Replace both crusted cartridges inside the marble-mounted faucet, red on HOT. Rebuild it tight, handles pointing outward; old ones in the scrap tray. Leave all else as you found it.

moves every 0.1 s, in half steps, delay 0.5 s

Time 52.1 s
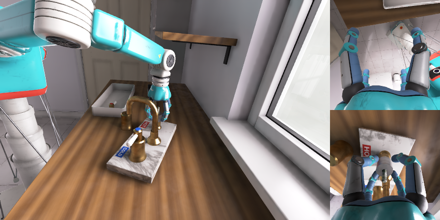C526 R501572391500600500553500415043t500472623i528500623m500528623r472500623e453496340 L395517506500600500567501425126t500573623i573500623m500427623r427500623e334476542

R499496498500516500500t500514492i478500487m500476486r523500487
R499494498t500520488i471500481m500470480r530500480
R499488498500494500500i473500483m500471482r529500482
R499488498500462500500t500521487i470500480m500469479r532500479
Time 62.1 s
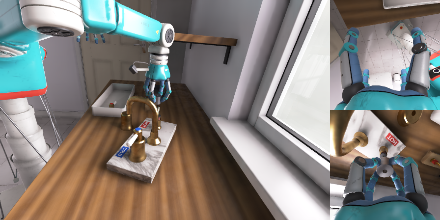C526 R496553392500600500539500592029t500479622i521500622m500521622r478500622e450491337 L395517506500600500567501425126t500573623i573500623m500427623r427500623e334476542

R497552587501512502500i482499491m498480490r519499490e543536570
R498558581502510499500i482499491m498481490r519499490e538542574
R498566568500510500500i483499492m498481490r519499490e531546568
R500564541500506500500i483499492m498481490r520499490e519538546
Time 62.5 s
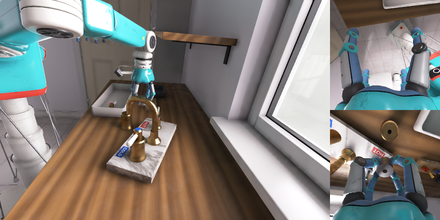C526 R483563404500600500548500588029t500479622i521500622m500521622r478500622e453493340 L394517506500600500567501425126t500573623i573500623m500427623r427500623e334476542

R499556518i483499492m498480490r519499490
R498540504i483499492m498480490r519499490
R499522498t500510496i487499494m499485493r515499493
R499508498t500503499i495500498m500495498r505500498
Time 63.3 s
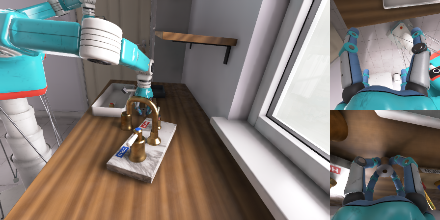C526 R482586425500600500556500583030t500479622i521500622m500521622r478500622e463507359 L394517506500600500567501425126t500573623i573500623m500427623r427500623e334476542

Rt500491500i510500500m500510500r491500500
Rt500492501i509500501
Rt500494501i507500501r493500501
Rt500497501
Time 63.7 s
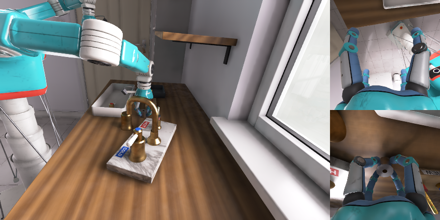C526 R482587425500600500556500583035t500476622i524500622m500524623r475500622e463508359 L394517506500600500567501425126t500573623i573500623m500427623r427500623e334476542

Rt500498500i502500500
Rr499500500
hold
hold
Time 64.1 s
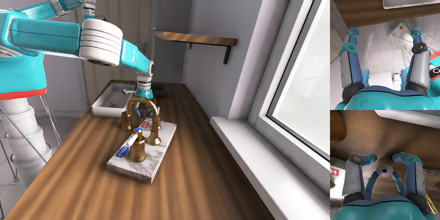C526 R482587425500600500556500583051t500468623i532500623m500532623r468500622e463508359 L394517506500600500567501425126t500573623i573500623m500427623r427500623e334476542

hold
R499472498
R499448496t500504500i496500500m500497500r504500500
R498432481500502500500t500512500i488500500m500489500r512500500
R499426460500506500500r512500500
R499430437500508500500i490500500m500489500r508500500
R498440420500508500500t500504499i493500498m500494499r507500498
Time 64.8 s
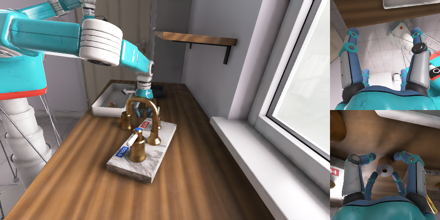C526 R482587424500600500556500583055t500465623i534500623m500534623r466500623e463508359 L395517506500600500567501425126t500573623i573500623m500427623r427500623e334476542

R500448413500508500500t500503500i497500500m500498500r503500500
R504450412500508500500t500504499i495500498m500496499r506500498
R525448422500510500500t500509497i487500495m500487495r513500495
R549448436500512500500t500501500i498500500m500498500r502500500
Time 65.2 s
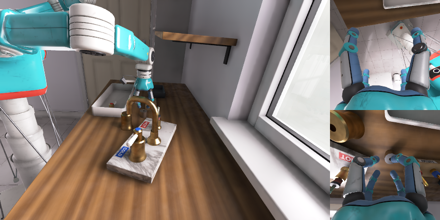C526 R483572419500600500558500581036t500476623i525500623m500526623r475500623e460501353 L395517506500600500567501425126t500573623i573500623m500427623r427500623e334476542

R568458457500510500500t500498501i504500502m500502502r496500502
R573472473500508500500m500506503
R553496486498506501500
R529514492
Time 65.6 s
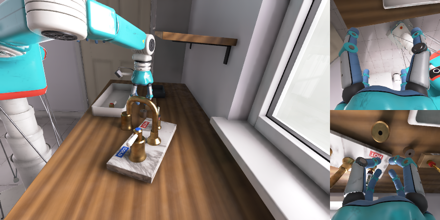C526 R484561400500600500563500577027t500480622i519500622m500520622r481500622e451492338 L394517506500600500567501425126t500573623i573500623m500427623r427500623e334476542

R511514494
hold
hold
hold
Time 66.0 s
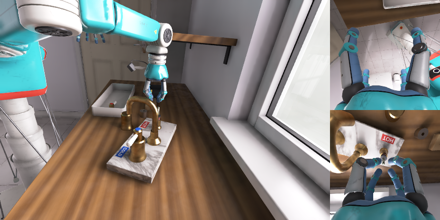C526 R498553391500600500569500572026t500480623i519500623m500519623r480500623e450491336 L395517506500600500567501425126t500573623i573500623m500427623r427500623e334476542

R498514501
R498530501
R499536498
R499532498t500503500i496500500m500496500r504500500e504502505
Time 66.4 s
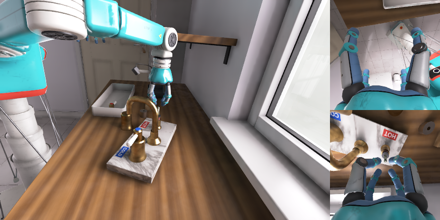C526 R501556391500600500569501572027t500480623i521500623m500520623r479500623e451492338 L394517506500600500567501425126t500573623i573500623m500427623r427500623e334476542

R499520498t500504500i495500500m500495500r505500500
Rt500504500m500495500r505500500
R499500498t500504500i495500500m500495500r505500500
Rt500504500i495500500m500495500r505500500
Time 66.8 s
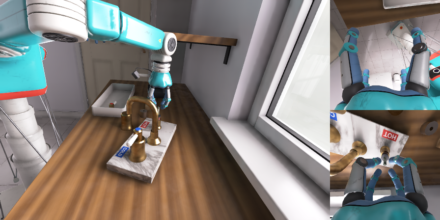C526 R501562391500600500569500572027t500480623i521500623m500520623r479500623e452494338 L394517506500600500567501425126t500573623i573500623m500427623r427500623e334476542

Rt500504500i495500500m500495500r505500500
Rt500504501i495500500m500495500r506500500
Rt500504501i495500500m500495500r506500500
Rt500505500i495500500m500494500r506500500
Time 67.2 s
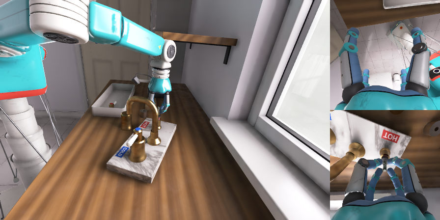C526 R501565391500600500569500572018t500484623i516500623m500515623r484500623e452494339 L394517506500600500567501425126t500573623i573500623m500427623r427500623e334476542

Rt500506500i494500500m500494500r506500500
Rt500504498i495500497m500495497r506500497
R499494498t500510494i486500491m500486490r515500490
R499476498t500515489i478500484m500477483r523500483
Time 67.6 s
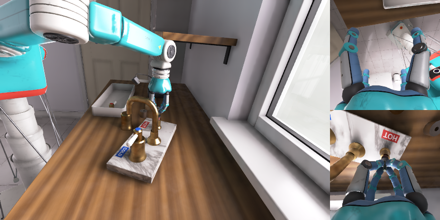C526 R501565391500600500569500572008t500489624i511500624m500510624r490500624e452494339 L394517506500600500567501425126t500573623i573500623m500427623r427500623e334476542

R500452500t500517488i475500482m500476482r525500481
R497436500t500516489i476500483m500477483r524500482
R500432497r524500483
R516446482500490500500
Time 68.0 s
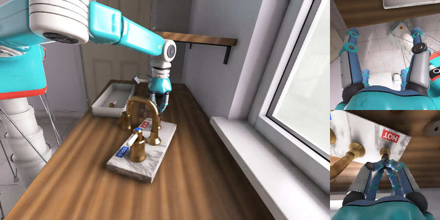C526 R500565391500600500569500572004t500491624i509500624m500509624r492500625e452494339 L394517506500600500567501425126t500573623i573500623m500427623r427500623e334476542

R534466465500478500500m500477484
R547498453500470500500
R555526447500466500500
R559540443500464500500
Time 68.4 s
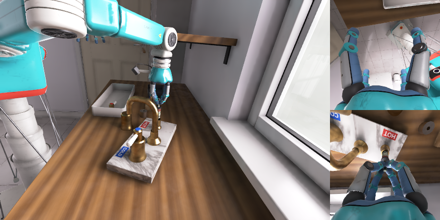C526 R500554391500600500569500572002t500492623i508500623m500507623r493500623e451491338 L394517506500600500567501425126t500573623i573500623m500427623r427500623e334476542

R558544444500462500500
R553554445499464498500
R549564449499468498500
R532564467499478498500
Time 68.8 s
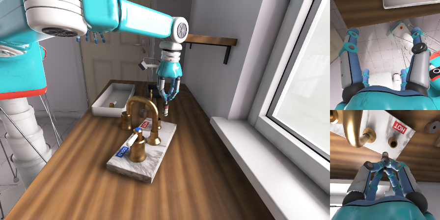C526 R509550383500600500556500583002t500492623i508500623m500507623r493500623e451491338 L394517506500600500567501425126t500573623i573500623m500427623r427500623e334476542

R514558486
R502540496
R499524498502498499500t500512493i481500488m500482489r518500488e504506505
Rt500504498i493500497m500494497r507500497
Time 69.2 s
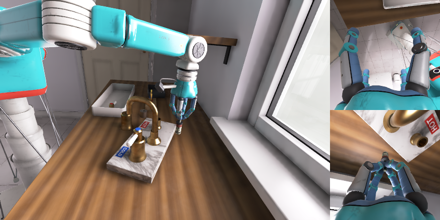C526 R523564370499600500529500596002t500492623i508500623m500507623r493500623e456499343 L394517506500600500567501425126t500573623i573500623m500427623r427500623e334476542

Rt500499500i501500500m500501500r499500500
Rt500498500i502500500m500502500r498500500
R499498498t500497499i503500499m500503499r497500499
Rt500496499i504500499m500504499r496500499
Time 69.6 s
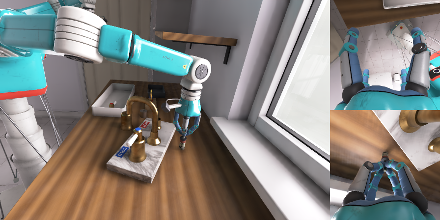C526 R525574368500600500525500597002t500492623i508500623m500507623r493500623e457504345 L394517506500600500567501425126t500573623i573500623m500427623r427500623e334476542

Rt500490500i511500500m500511500r488500500
Ri509500500r490500500
hold
hold
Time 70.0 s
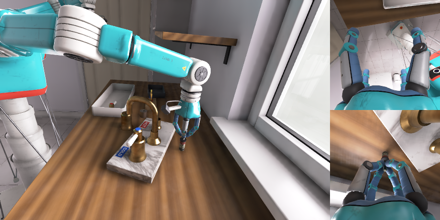C526 R525574368500600500524500597007t500490623i510500624m500510623r490500624e458504345 L394517506500600500567501425126t500573623i573500623m500427623r427500623e334476542

Rm500501500
hold
hold
R499472498
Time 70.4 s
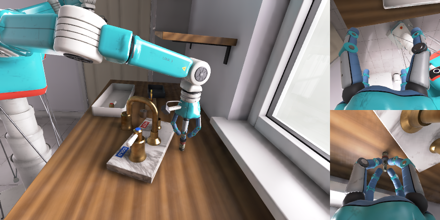C526 R525575368500600500524500597025t500481623i519500623m500519623r481500623e458504345 L394517506500600500567501425126t500573623i573500623m500427623r427500623e334476542

R497442500
R492422506500504500500
R484416515502506499500
R467426536508514497500
R449446555512524496500
R437472568515528496500
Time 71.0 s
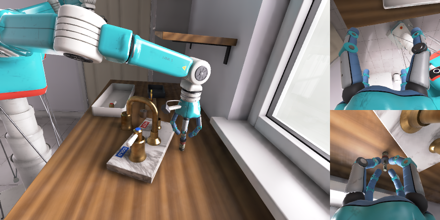C526 R525573368500600500524500597028t500479623i520500623m500521623r479500623e457503345 L395517506500600500567501425126t500573623i573500623m500427623r427500623e334476542

R432492575515530496500
R430504576516532498500
R430506576517532499500
R430504576517530499500
